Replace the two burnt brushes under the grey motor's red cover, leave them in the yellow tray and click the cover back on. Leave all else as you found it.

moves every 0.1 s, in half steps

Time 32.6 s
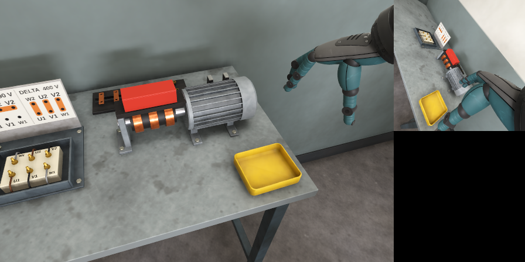C546 R544565330500600500438500578081t513490603i518589604m503590605e600574271

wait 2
Re505494494
Re510486489
R501500503e514480484
R501500503e518474480
R501502503e520468476
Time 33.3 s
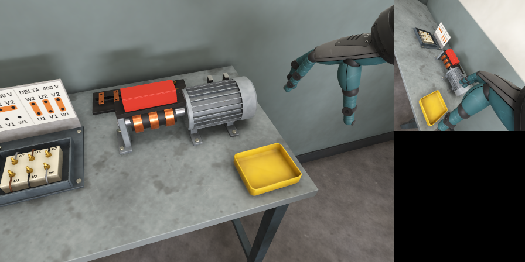C546 R544565330500600500438500578081t513490603i518589604m503590605e601572270

Re523462473
Re523458473
Re524454472
Re524450472
Re524446472
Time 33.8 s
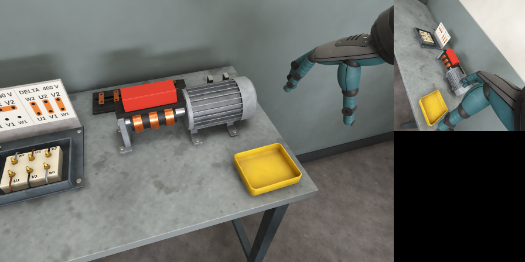C546 R544565330500600500438500578081t513490603i518589604m503590605e606564264

Re524444472
Re522442473
Re521442474
Re519442478
Re518442480
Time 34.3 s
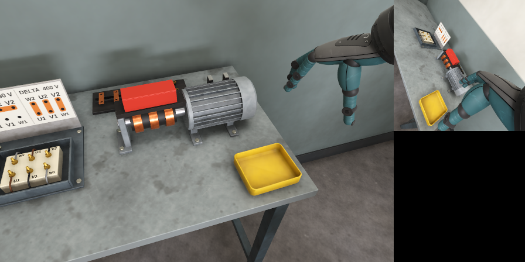C546 R544565330500600500438500578081t513490603i518589604m503590605e610552259

Re516442481
Re515442483
Re512442484
Re511442485
Re510442487
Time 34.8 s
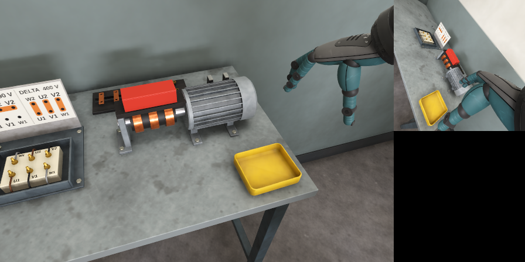C546 R544565330500600500438500578081t513490603i518589604m503590605e613541256

Re510442489
Re509442491
Re506442492
Re506442492
Re505442494
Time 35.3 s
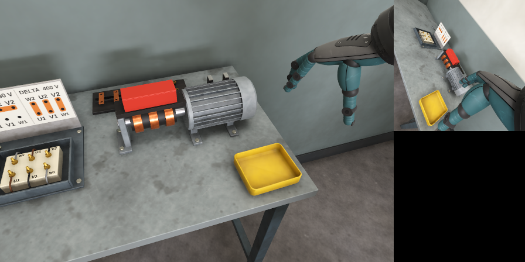C546 R544565330500600500438500578081t513490603i518589604m503590605e615529254

Re504442495
Re502444496
Re501450498
Re500458500
Re500466500
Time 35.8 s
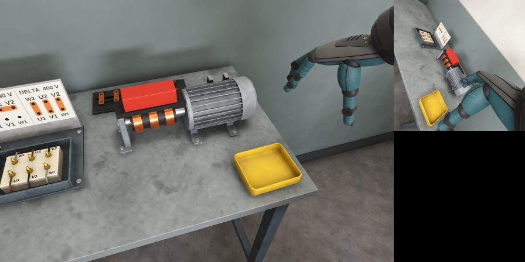C546 R544565330500600500438500578081t513490603i518589604m503590605e615519253

R499498502e500472500
Re500478500
hold
R502498501
hold
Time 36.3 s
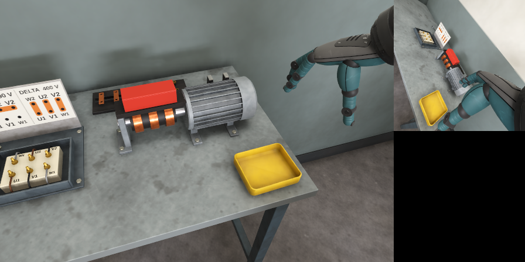C546 R544565330500600500438500578081t513490603i518589604m503590605e615515253

hold
hold
hold
B505505494
B512513485
B522523474
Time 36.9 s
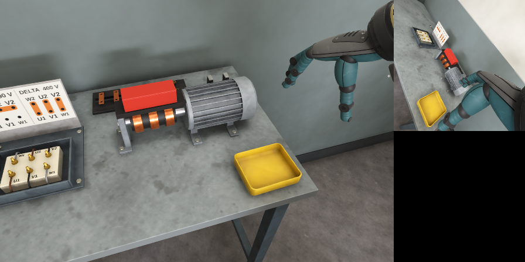C546 R543565332500600500440500580081t513490603i518589604m503590605e612515253

B530532465
B537539456
B542543450
B546545447
R499500504 B547546446
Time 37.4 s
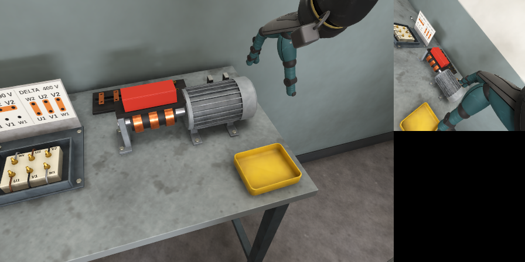C546 R528565349500600500454500589081t513490603i518589604m503590605e586515259

B545545447
B541542451
B536537457
B529530465
B521522475
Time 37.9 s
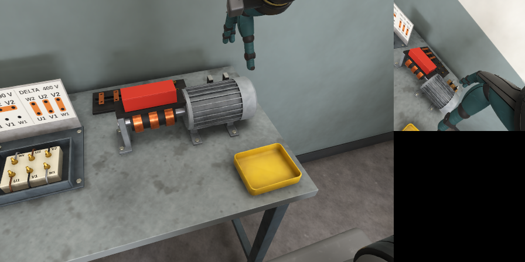C546 R518565367500600500469500595081t513490603i518589604m503590605e560515269

B512513486
hold
hold
hold
hold
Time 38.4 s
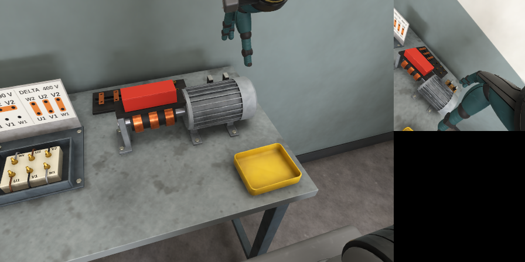C546 R518565368500600500471500596081t513490603i518589604m503590605e556515271

hold
hold
hold
hold
hold
Ri501500500m501500500
Ri502500500m502500500
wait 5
R492504504t500504501i500492501m500495500
R480510507t500510501m500489500
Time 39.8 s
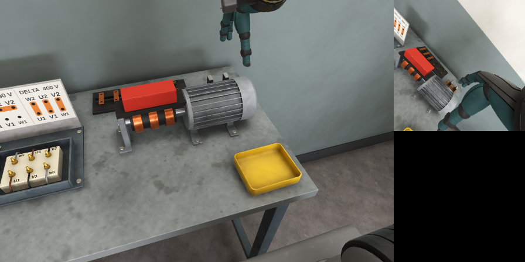C546 R517565369500600500471500596081t513492604i520584605m505587605e556515271

R457522511t500508501m500495500
R435534518t500506500i500497500m500495500
R410546523t500505501i500497500m500497500
R392556528t500519501i500490501m500489500
R380560531t500504500i500498500m500498500
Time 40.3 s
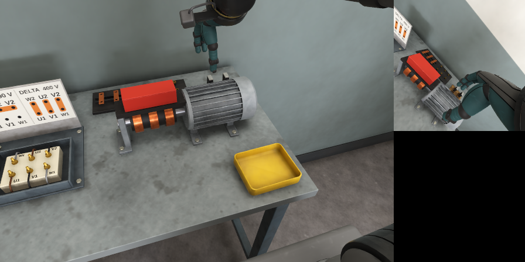C546 R502573372501600500471500596055t513508606i520575606m505576605e552515280

R376564531500502502500t500496499i500502500m500501500
R374564531
R378562529
R394554526
R413544521
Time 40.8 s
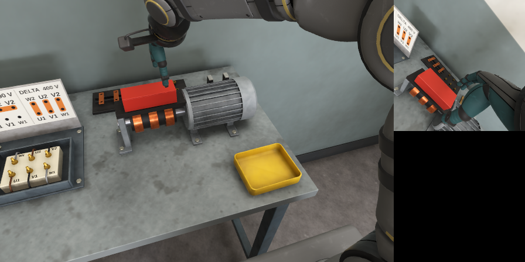C546 R479585378500600499472501596066t513500604i520579606m505579605e542520296

R439530516
R461520510
R482510507
hold
hold
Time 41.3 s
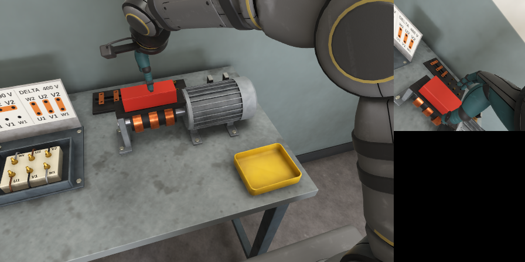C546 R472589380500600500472500596066t513500604i520579606m505579605e536524301

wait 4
R504498502
hold
hold
hold
R502498500
hold
hold
R498510506
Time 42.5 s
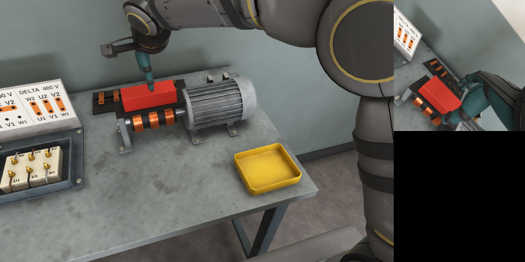C546 R472588380500600500472500596066t513500604i520579606m505579605e537524301

R491522513500502500500
R487538517
R487550517
R489554513
R496550508
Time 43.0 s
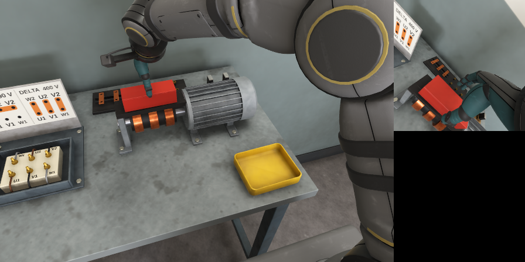C546 R470595382500600500472500596066t513500604i520579606m505579605e533527305

R500542504
R502536500
R500524500
hold
hold
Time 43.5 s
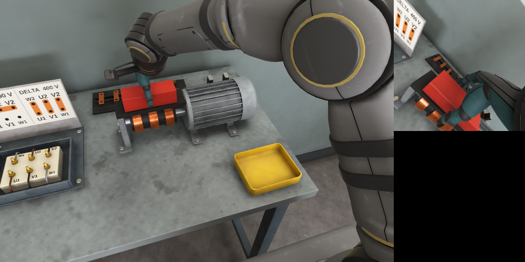C546 R470602383500600500472500596066t513500604i520579606m505579605e532528306

hold
hold
Rt500503500i500499500m500497500
Rt500505500i500496500m500495500
Rt500505500
Rt500505500i500496500m500495500
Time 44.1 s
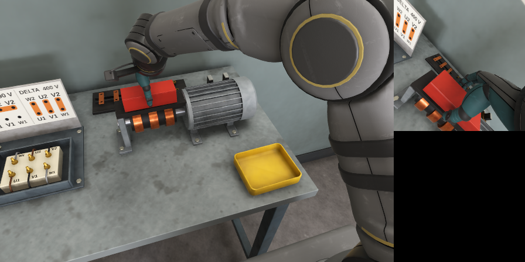C546 R470602383500600500472500596058t513504604i520575606m505574605e532528306

Rt500505500i500496500m500495500
Rt500505500m500495500
Rt500505500i500496500m500495500
Rt500504500i500496500m500495500
Rt500504500i500496500m500495500
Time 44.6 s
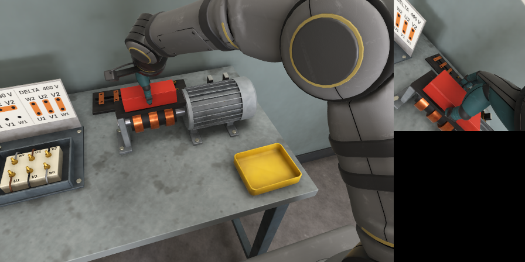C546 R470602383500600500472500596044t513511604i520569606m505567606e532528306

Rt500504500i500496500m500499500
Rt500499500i500496500
Ri500495500
Rt500501500i500499500
Rt501515498i500493499m500492498
Rt502529493i499486497m500485496
Rt503537487i498481495m500481493
R502498500m499482494
R502492500t503537487i498480495m499480494
R502484500
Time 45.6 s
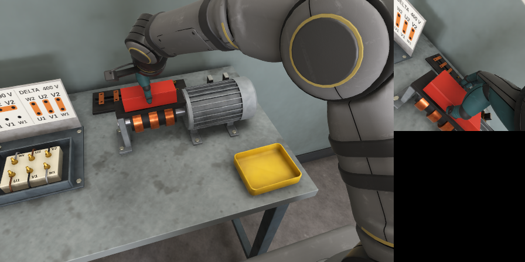C546 R470602383500600500472500596039t513514604i519565605m505566605e532528306

R502478500
R502472500
R504470500
R502472502
R502460500
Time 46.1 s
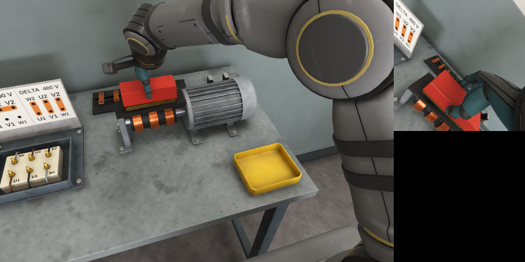C546 R470598383500600500472500596039t513514605i519565605m505565605e533527305

R500448500
R502444500
R502450500
R502464500
hold
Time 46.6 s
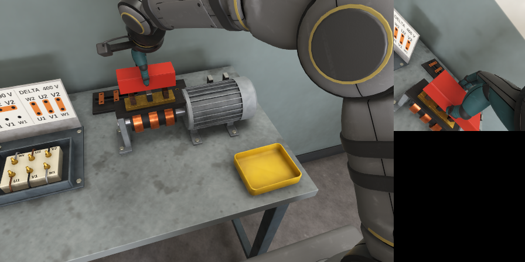C546 R470589383500600500472500596039t513514605i519565605m505565605e534526304

hold
hold
hold
R507502486500500498500
R512506467
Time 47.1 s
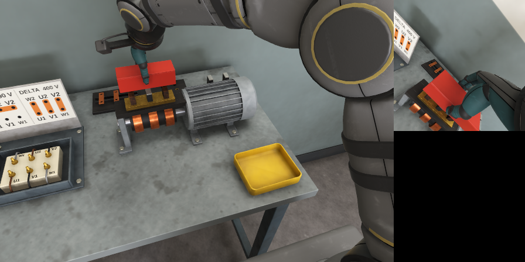C546 R470588382500600500472500596039t513514605i519565605m505565605e534525303

R520512437
R525522413
R530542402500500498500
R530566402
R525592417498500498500
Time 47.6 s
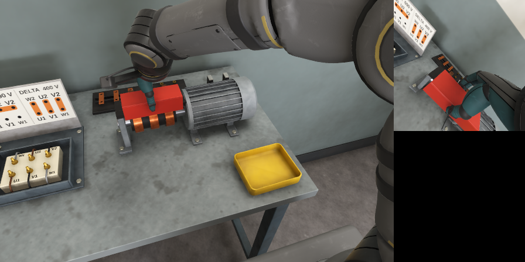C546 R475596365501600501472500596039t513514605i519565605m505565605e539520293

R520612435
R515626457
R510630473
R507620486
R504604494
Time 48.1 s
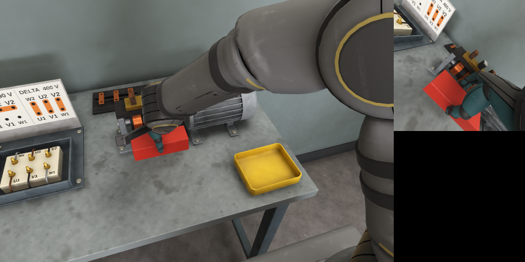C546 R477620358502600500472501596039t513514605i519565605m505565605e534522294

R502580498
R502560500
R502546500
R502536500
R502524500
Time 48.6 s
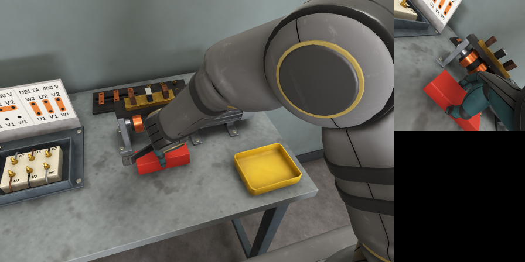C546 R477631357502600500472501596039t513514605i519565605m505565605e526526297

hold
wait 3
Rt503529491i500485497m499485495
Rt501510499i500495500m500495499
R500496502t500499500i500501500m500501500
Rt500499500i499501500
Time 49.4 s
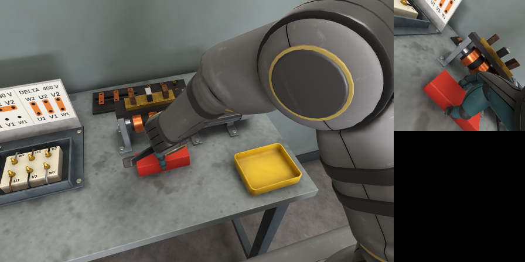C546 R477632357502600500472501596042t513512605i520566605m505566606e525527297

R502494502t500499500i499502500m500502500
R502492500t500499500i500502500m500502500
R502484500t500494500i500506500m500506500
R502472500t500490499i500511500m500510500
R502454500i500509500
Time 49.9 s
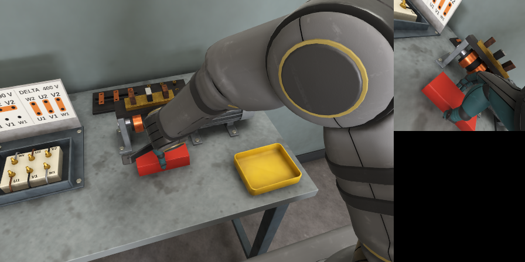C546 R477629357502600500472501596058t513504604i519575606m505574606e526526297

R502436500t500495500i501504500m500504500
R502410500i501500500
R500390502
R499374510t500501500
R501370520
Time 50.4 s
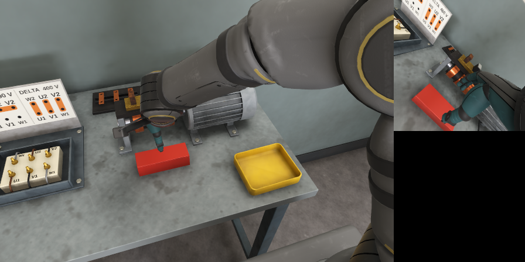C546 R477610358501600500473500596063t513502605i520577606m505577606e536520293

R500374538
R499386556
R497414578500498502500
R497442592
R499466586
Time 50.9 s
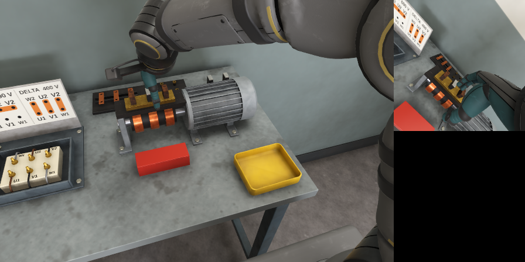C546 R476591371501600500472501596062t513502604i520577606m505577606e540520293

R500480570
R499488542
R501494522
hold
hold
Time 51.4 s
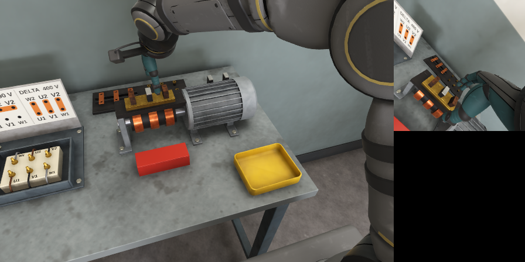C546 R476589378501600500472500596062t513502604i520577606m505577606e538522298

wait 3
Rt500499500i499502500m500495499
Rt500495500i497506500m499480492
Rt500490500i494510499m499464474
Rt500489499i494509498m500467462
Rt500492499
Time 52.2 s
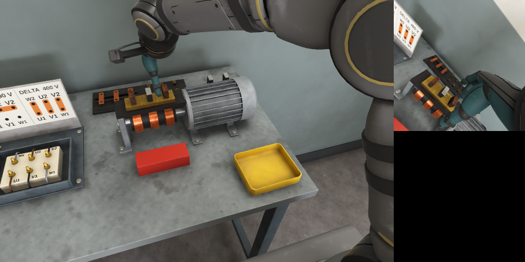C546 R476589378501600500472500596058t513493604i515586605m504542582e538522298

hold
Rm500498494
Rm500500496
Ri500501500
hold
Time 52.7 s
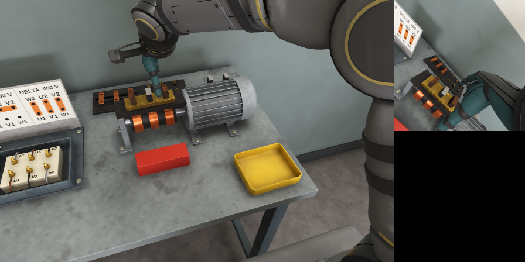C546 R476589378501600500472500596061t513490603i513589604m505537563e538522298

Rm500500499
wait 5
R504504508496500500500t500507501i499493501
R507508516490500499500t500512501i499487501
R512516531482500497500t500515501i500484501
R516522539476500495500t500512500i500486500
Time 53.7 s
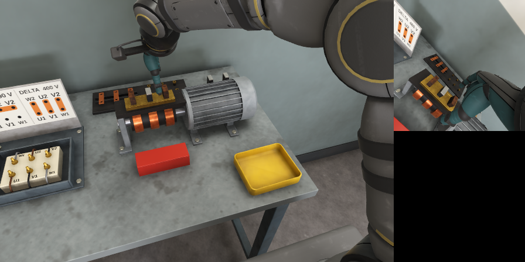C546 R477591380501600496472504596044t513501605i512577605m505537563e537523301

R518530541476502495500t500512500i500494500
R516536537480502495500t500506500i500494500
R511540523t500502500i500498500
R505542512494500498500t500509499i501489499m500500499
R504540504t500501500i500498500m501500500
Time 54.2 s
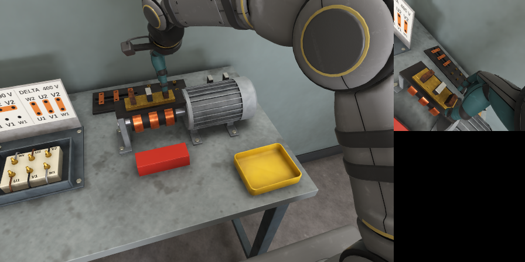C546 R479598385505599484473517595028t513511604i513566605m505537562e535529310

R502534502t500507499i500492499
R502524500t500498500i500503500
hold
Ri500505501m499500500
hold
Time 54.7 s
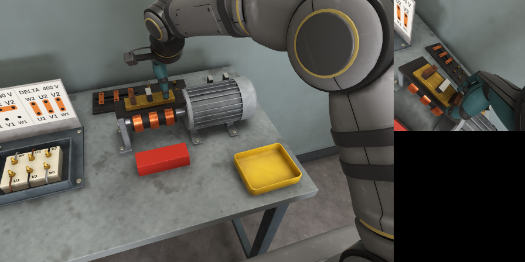C546 R479602385505599484473517595026t513513604i513566605m505537562e535530311

hold
hold
Rt500505500i500495500
hold
Rt500505500i500495500
Rt500504500i500495500
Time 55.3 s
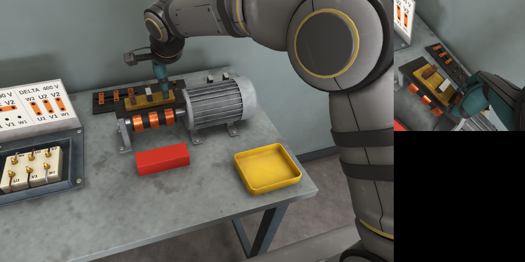C546 R479602385505599484473517595020t513517604i513562605m505537562e535530311

Rt500504500i500495500
Ri500495500
Rt500503500i500494500
Rt500504500i500494500
Ri500500499
Rt500501500i500496499
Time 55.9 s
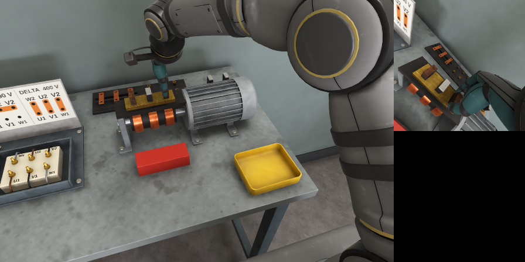C546 R479602386505599484473517595013t513521605i513558606m505537562e535530311

Rt500504499i501492498m500500499
Rt500508498i501487497m500500497
R500492500t501510497i502487496
R500480500m500500497
R500468500i502488497m500500497
R502460500
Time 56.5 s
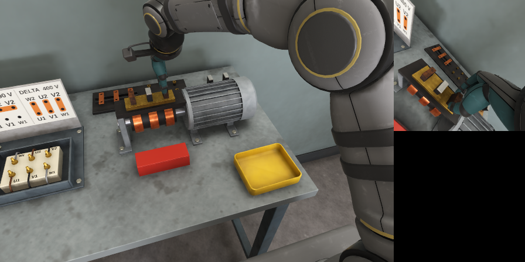C546 R479599386505599484473517595012t513522604i513555605m505537558e535530310

R502454500m500500497
R502446500
R514440495
R537438484498500500500m500500498
R566454472496502500500
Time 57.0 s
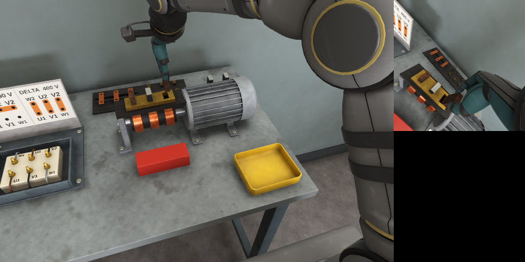C546 R482589384505599483473517595012t513522604i513555605m505537555e537527308

R595480458
R613508451496504500500m500501498
R623526445494504498500
R626538443494504498500
R626544443494504498500
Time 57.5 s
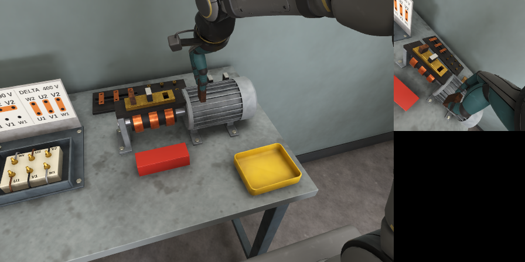C546 R504591374505598481475520595012t513522604i513555605m505538553e547519295

R626548443494504498500
R623552445494504500500
R621556447494504500500
R619560447494504498500
R613564449494504498500
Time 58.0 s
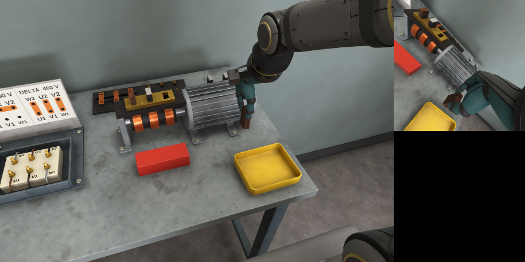C546 R528602363505597477478523595012t513522604i513555605m505538553e553515283

R607564452494504498500
R591562459
R566556472
R541544482
R521528491
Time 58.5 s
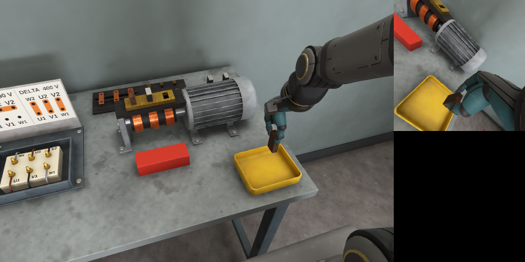C546 R543613356505597475479525594012t513522604i513555605m505538553e555515281

hold
R504504500
hold
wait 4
R498500502
hold
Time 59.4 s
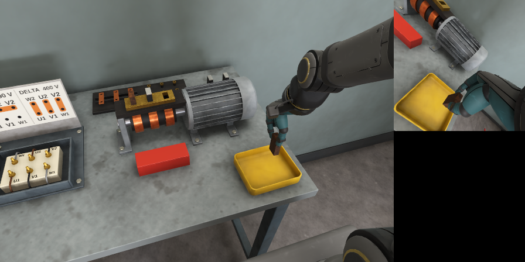C546 R543614356505597475479526594012t513522604i513555605m505538553e555515282

hold
hold
R500512500
R502528500
R502544500
R502552502
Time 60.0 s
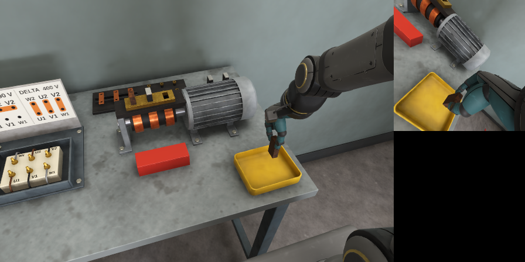C546 R543618356505597475479526594012t513522604i513555605m505538553e555515284

R500550502
R500542502
R500534500
R502528500
hold
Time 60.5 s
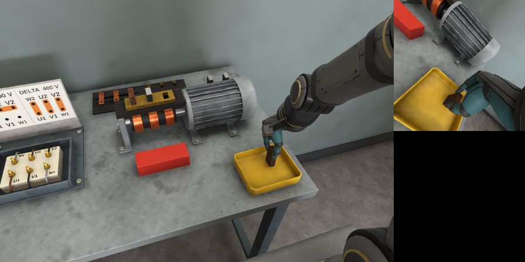C546 R543626356505597475479526594012t513522604i513555605m505538553e554517291

hold
hold
hold
Rt501508498i500492498
Rt500503499i500497499
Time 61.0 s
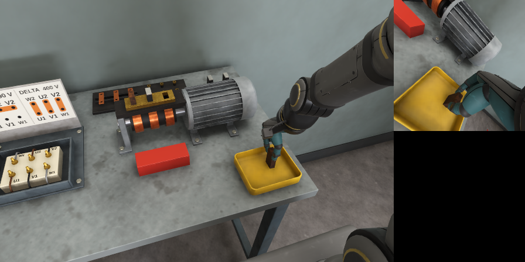C546 R543627356505597475479526594012t513521604i513555605m505538553e555517292

R500498502t500499500i500501500
R500494502t500499500i501501500
R500482502t500498500i501502500
R500468500t500498500i500502500
R496448502t500494500i500507500m500500502
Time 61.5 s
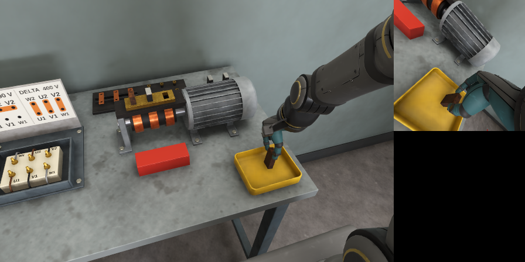C546 R543625356505597475479526594016t513519604i513558605m505538553e555517290

R488432503t500493500i500509500m500499505
R461416512i500507500m500498506
R435410520m500499506
R408410529502498500500m500500505
R390414531
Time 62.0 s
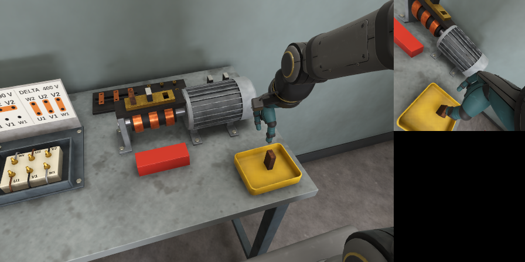C546 R535610359505597475479525594026t513512604i513566606m505536560e554515282

R380420535504498500500
R376426535504498502500m500500501
R370438536504496502500
R365448538504496502500
R361458540504496502500
